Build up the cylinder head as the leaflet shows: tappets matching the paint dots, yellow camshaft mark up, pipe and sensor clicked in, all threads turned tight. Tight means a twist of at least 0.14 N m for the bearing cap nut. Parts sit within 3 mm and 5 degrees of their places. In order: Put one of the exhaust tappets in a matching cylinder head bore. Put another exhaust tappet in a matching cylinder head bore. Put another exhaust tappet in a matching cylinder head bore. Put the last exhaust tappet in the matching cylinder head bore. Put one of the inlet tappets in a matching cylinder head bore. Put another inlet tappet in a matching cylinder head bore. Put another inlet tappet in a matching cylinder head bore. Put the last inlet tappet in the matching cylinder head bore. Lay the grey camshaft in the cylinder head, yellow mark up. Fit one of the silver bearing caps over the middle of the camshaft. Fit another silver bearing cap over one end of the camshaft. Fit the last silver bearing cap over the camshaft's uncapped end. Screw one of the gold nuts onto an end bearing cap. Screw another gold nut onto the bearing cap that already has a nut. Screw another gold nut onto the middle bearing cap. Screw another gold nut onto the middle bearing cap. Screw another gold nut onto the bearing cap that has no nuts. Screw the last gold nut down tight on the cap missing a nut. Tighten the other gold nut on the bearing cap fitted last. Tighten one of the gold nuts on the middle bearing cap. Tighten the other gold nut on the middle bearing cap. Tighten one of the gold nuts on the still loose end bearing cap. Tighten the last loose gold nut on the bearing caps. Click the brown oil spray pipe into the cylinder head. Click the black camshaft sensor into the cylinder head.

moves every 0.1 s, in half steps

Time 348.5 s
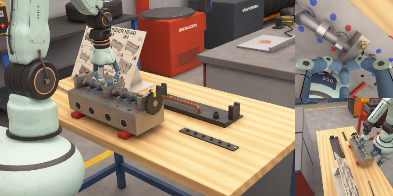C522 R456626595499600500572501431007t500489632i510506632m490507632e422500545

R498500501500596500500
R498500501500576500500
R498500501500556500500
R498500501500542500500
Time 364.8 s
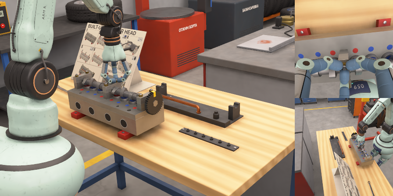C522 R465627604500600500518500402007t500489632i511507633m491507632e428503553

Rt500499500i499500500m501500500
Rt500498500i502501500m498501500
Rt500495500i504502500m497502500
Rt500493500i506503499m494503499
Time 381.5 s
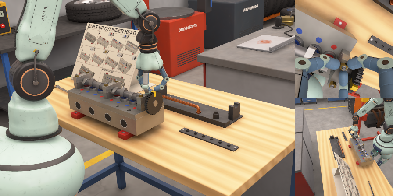C522 R498627572500600500569500428017t500483632i515508632m486507632e438504549

Rt500504501i496498501m504499501
hold
R498500501t500504500i496498500m504498500
Rt500500499i499500500
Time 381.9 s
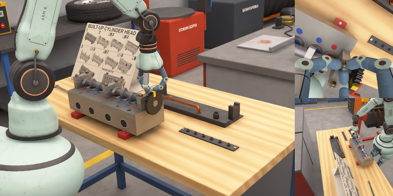C522 R498627572500600500569500428011t500487633i512507633m489507633e438504549

Rt500508494i488493490m512493490
Rt500517487i477487478m522487478
Rt500522482i471484467m527484468
Rt500521483
Ri473483468
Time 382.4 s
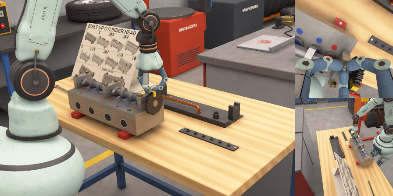C522 R498627573500600500569500428008t500489631i510507632m490506632e438504549

Ri473482468
R499500498500508500500
R499500498500548500500
R499500498500588500500
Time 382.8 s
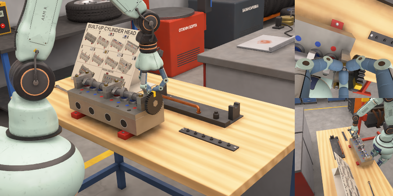C522 R498627573500600500549500413007t500489631i510507632m490505632e438504549

R499500498500606500500
R499500498500602500500
R499500498500566500500
hold
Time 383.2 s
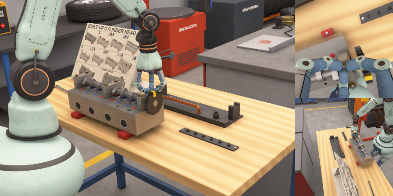C522 R498627573500600500493500400007t500489632i511506632m490505632e438504549

Rm528486467
hold
Rt500516487i478486477m523488477
Rt500506496i491494493m509495493
Rt500499500i501500500m499500500
Rt500497500i503502500m497502500
Rt500495500i504503500m496503500
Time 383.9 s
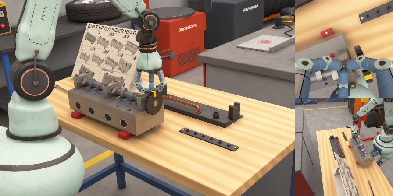C522 R498627572500600500492500400010t500487632i512506632m488505633e438504549

hold
Rt500498500
Ri503502501
R500500500500494500500i503503502
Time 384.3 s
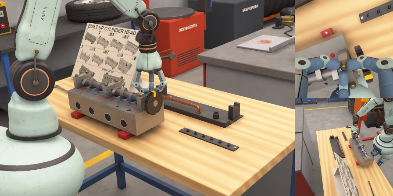C522 R498627572500600500492500400016t500483632i514507631m486508632e438504549

R500500500500454500500
R500502500500412500500
R500502500500394500500i500501500
R500500500500398500500i500499500m499501500
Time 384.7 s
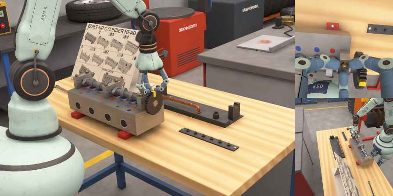C522 R498627572500600500545500411018t500483632i515510633m486508632e438504549

R500500500500436500500i500499500
R500500500500478500500
hold
R500500500500500500500
Rt500504501i496497500m504498500
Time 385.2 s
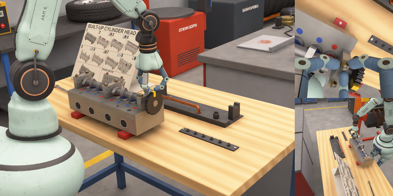C522 R498627572500600500569500427019t500483632i515509633m485508632e438504549

R502500499
Rt500504501i496497500m504498500
Rt500504500i499500500m504498500
Rt500499500m504498500
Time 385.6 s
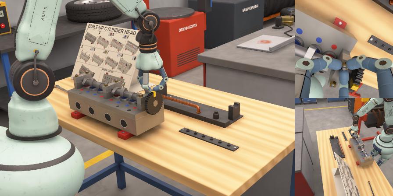C522 R498627572500600500569500427010t500487633i513507633m489506633e438504549

R500502500t500504496i493496495m506497495
Rt500514489i481489483m517490484
Rt500521483i473485472m524486473
Ri475485474m524487475
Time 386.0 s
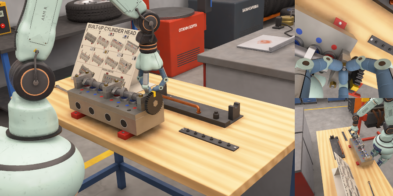C522 R498627572500600500569500427007t500489632i510507632m490505632e438504549

Rm525487474
Ri475483473m525487473
Rt500520483i475483472m526486472
R500500500500508500500i474483471m526486471
R500500500500546500500t500521482m527486470
R500500500500582500500i474482470
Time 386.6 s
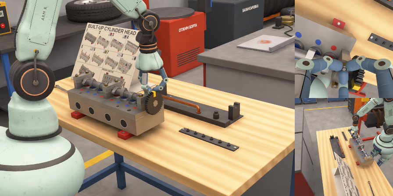C522 R498627572500600500557500418007t500489632i510507632m490505632e438504549

R500500500500584500500t500522481i473482469m528486469
R500500500500566500500
R499500498500546500500
R499500498500532500500
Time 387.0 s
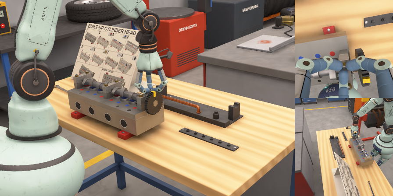C522 R498627573500600500508500400007t500489632i510507632m490505632e438504549

R499500498500516500500
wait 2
Rt500517486i478485477m523489477
Rt500506496i491494494m509495494
Rt500499500i501500500m499500500
Rt500497500i503502500m497502500
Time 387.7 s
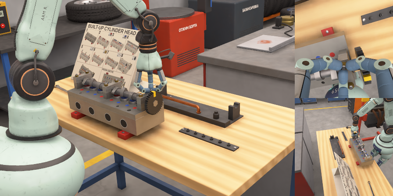C522 R498627572500600500501500400009t500487633i511507633m489505632e438504549

R500502500t500495500i504503500m496503500
Ri503502500
hold
Ri502502501
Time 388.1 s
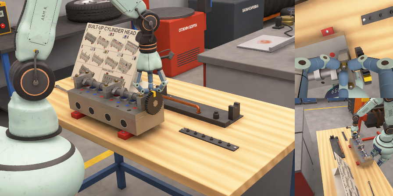C522 R498627572500600500501500400016t500483632i514509632m486507632e438504549

R500500500500494500500i502502501
R500500500500458500500
R502500499500420500500
R502500499500404500500
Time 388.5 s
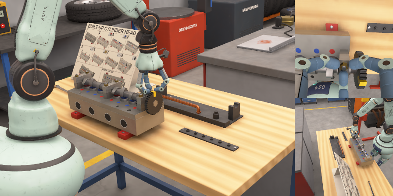C522 R498627572500600500541500409018t500483632i515510633m486507632e438504549

R500502500500406500500i500499500
R500502500500442500500
R500500500m499501500
R500500500i500499500
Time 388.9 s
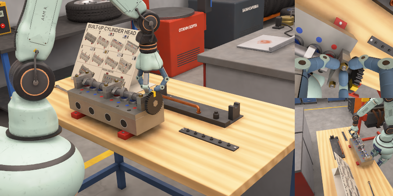C522 R498627572500600500570500429018t500483632i515509632m485508632e438504549

R500500500500500500500
Rt500505500i496497500m504498500
hold
Rt500505500i496497500
Rt500499500i500499500m504498500
Rt500504497i494496496m506497496
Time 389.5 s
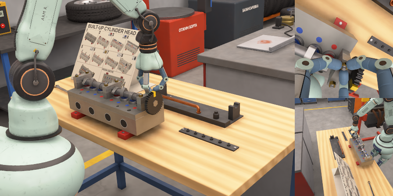C522 R498627572500600500570500429011t500487633i512507633m488506633e438504549

Rt500513490i482490485m517491485
R498500501t500521483i474485472m525486473
Rt500522481i472484469m527485470
hold
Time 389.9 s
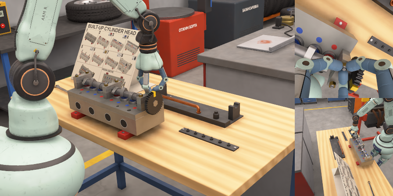C522 R498627572500600500570500429008t500489632i510508632m489505632e438504549

Ri474482469
Rm527486469
R499500498
R499500498500504500500
R499500498500524500500
R499500498500546500500
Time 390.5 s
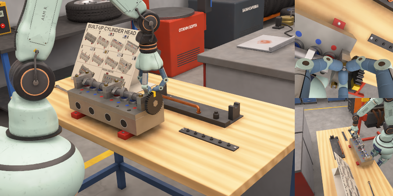C522 R498627572500600500561500421008t500489632i510508632m489505632e438504549

R499500498500556500500
R499500498500558500500
R499500498500560500500
R499500498500558500500
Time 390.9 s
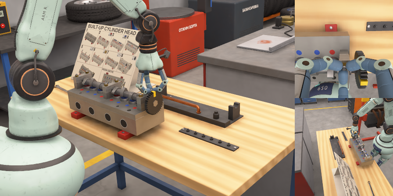C522 R498627572500600500522500402008t500489632i510508632m489505632e438504549

R499500498500546500500
R499500498500534500500i474481469m528487469
R499500498500518500500
hold
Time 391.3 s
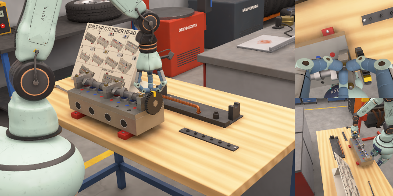C522 R498627572501600500502500400008t500489632i510507632m490505632e438504549

hold
Rt500512491i484489486m517492486
Rt500500499i499500500m501500500
Rt500498500i502501500m498501500
Rt500496500i503502500m496502500
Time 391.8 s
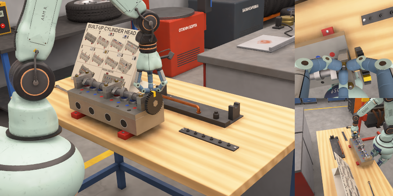C522 R498627572500600500502500400011t500487632i512508633m489505632e438504549

R500500500500502500500t500494500i505503500m494504500
R500500500t500494500i505503500
Rt500497501i505502501m498502501
Ri504501501
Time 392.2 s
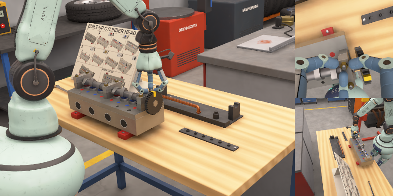C522 R498627572501600500501500400022t500481632i516509632m484509633e438504549

R500490500
R499470498t500501500
R496462495500482500500i499500500
R490468491500448500500
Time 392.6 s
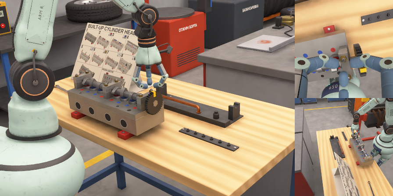C522 R497621572501600500512500401022t500482633i518510633m484509633e434503547

R486478486500422500500i498499500
R482490481498406501500
R481498482498400501500
R481500482501396502500
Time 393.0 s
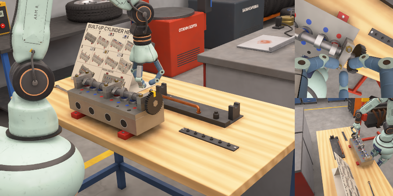C522 R493619568500600500575500434021t500482633i516509633m484509633e430501545

R482500479501396502500
R482500479500398500500
R484508485499410498500
R487526488498432501500
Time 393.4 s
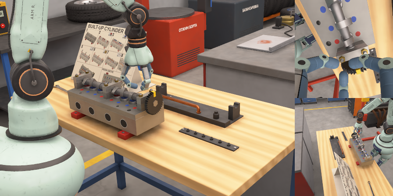C522 R489620564500600500600500499020t500482633i516509633m484509633e426500543

R493536492498460501500
R499536496500482500500
R500526500
hold
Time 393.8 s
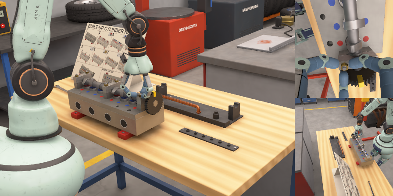C522 R489627563499600500599501512020t500482633i516509633m484508633e431501545

Rm500501500
R500500500m500501500
hold
Rt500505500i495498500m505498500
R502502499
Rt500505500i495497500m505498500
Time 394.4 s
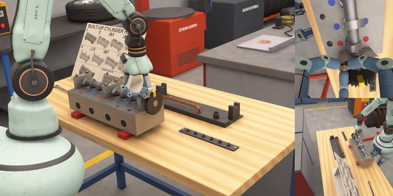C522 R489627563500600500599500511014t500485633i513508633m487507633e431501545

Rt500504500i500499500m501500500
Rt500501499i498498498m502499498
Rt500503497i493496495m507497495
R501502502500524500500t500506495i489494492m510494492
R500500500500570500500t500507495i489494492m511494493
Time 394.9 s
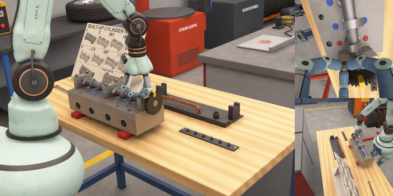C522 R489627563500600500600500504010t500487632i512506632m489506632e431501545

R500500500500600500500i490495493
R500500500500608500500
R500500500500586500500
R500500500500540500500i489496493
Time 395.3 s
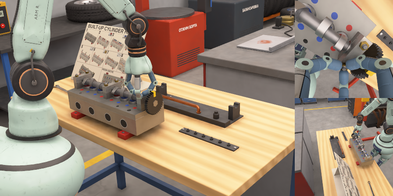C522 R489627563500600500578500437009t500487632i512506632m489506632e431501545

R500500500500510500500
hold
hold
Rt500503498i494498497m505497497
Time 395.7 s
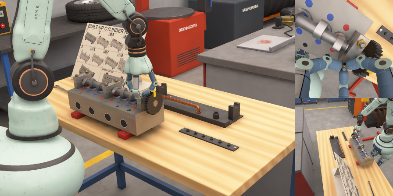C522 R489627563500600500575500434009t500488632i512506632m489506632e431501545

Rt500499500i500499500m501500500
Rt500498500i502501500m498501500
Rt500497500i503502500m497502500
hold
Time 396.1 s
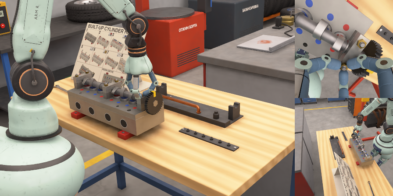C522 R489627563500600500575500434014t500485632i514507632m487507632e431501545

hold
R500500500500476500500t500499500m499501500
R500500500500430500500
R500498500500400500500
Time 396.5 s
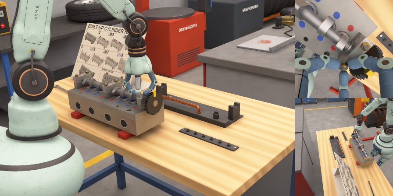C522 R489627563500600500589500454017t500484632i515508632m486508632e431501545

R500498500500392500500
R500500500500416500500
R500500500500460500500
hold
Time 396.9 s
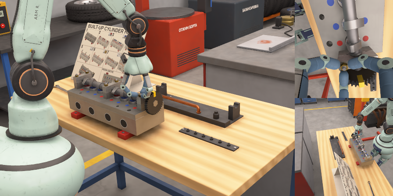C522 R489626563500600500599500511017t500484632i515508632m485508632e430501545

hold
R502502499500540500500t500505500i496498500m504498500
R502502499500570500500
R502500499500552500500i496498500m504498500
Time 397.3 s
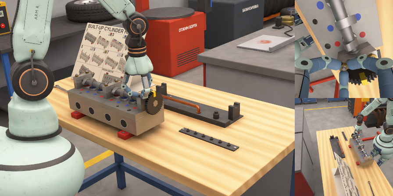C522 R489627563500600500599500485012t500487632i513507633m488507632e431501545

Rt500499500i496498500m504498500
Rt500500499i499500500m501500500
R500502500500504500500t500504498i496498497m504498497
R500502500500528500500t500507496i492496494m507495494
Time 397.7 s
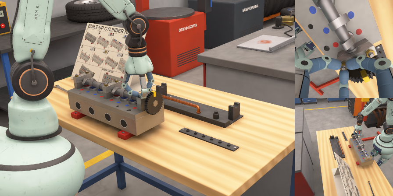C522 R489627563500600500597500476010t500487632i512506633m490506633e431501545

R500500500501552502500t500508495i489494492m510494492
R500500500501562502500m509494493
R500500500500560500500t500506496i492495494m508495494
R500500500500536500500t500507496i491495493m509495493
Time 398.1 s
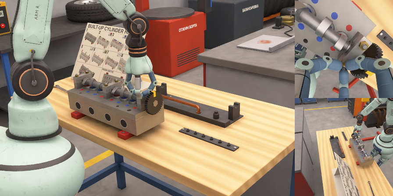C522 R489627563500600500578501438008t500488632i511506632m490506632e431501545

R500500500500512500500
Rt500505498i494497496m506496496
hold
Rt500503498i495497497m505497497
Rt500501499i498499499m502499499
Rt500499500i501500500m499500500
Rt500497500i503502500m497502500
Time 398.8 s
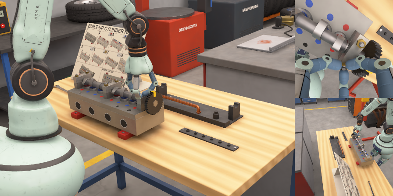C522 R489627563500600500575500434010t500487632i511506633m489506633e431501545

Rt500497499
hold
Rt500499500i502501500m498501500
Rt500499501
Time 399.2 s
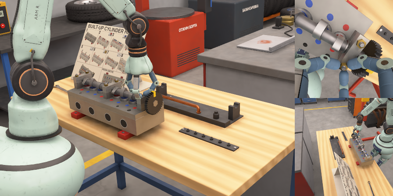C522 R489627563500600500575500434016t500484632i514508632m486508632e431501545

R500500500500492500500
R500500500500454500500
R500500500500412500500
R500500500500394500500
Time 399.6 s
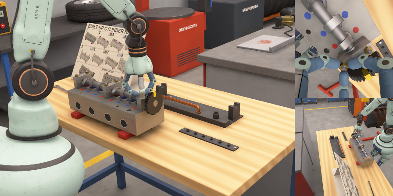C522 R489627563499600500596501473017t500483633i515508632m486508632e431501545

R500500500500398500500
R500500500500438500500
R500500500500478500500
Rm499501500
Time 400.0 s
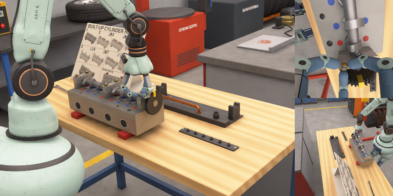C522 R489627563499600500599501511017t500483633i515508632m485508632e431501545

hold
Rt500505500i496498500m504499501
hold
Rt500505500i496498500m504498500
Rt500499500i500501500m505498500
Rt500504497i494497496m506497496
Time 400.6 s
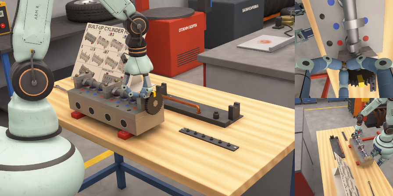C522 R489626563499600500599501511011t500487633i512507633m489506633e431501545

Rt500514490i482490485m518490485
R501502502t500521483i474485473m525486472
Rt500517487i479487480m521489479
Rt500517486i479486479m523489478
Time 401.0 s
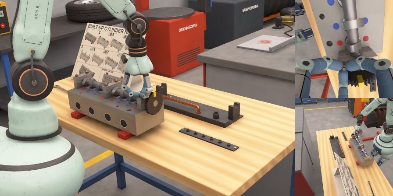C522 R489627563499600500599501511007t500488632i510507632m489505632e431501545

Rt500519484i477484475m525487474
Rt500521481i475483471m527486470
Rt500522481i474483470m528486469
R500500500500508500500
R500500500500546500500i474482470
R500500500500588500500
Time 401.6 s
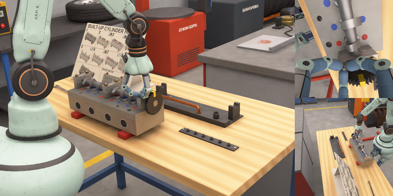C522 R489627563499600500600501496007t500489632i510507632m489505632e431501545

R500500500500606500500
R502500499500602500500
R502500499500564500500
hold
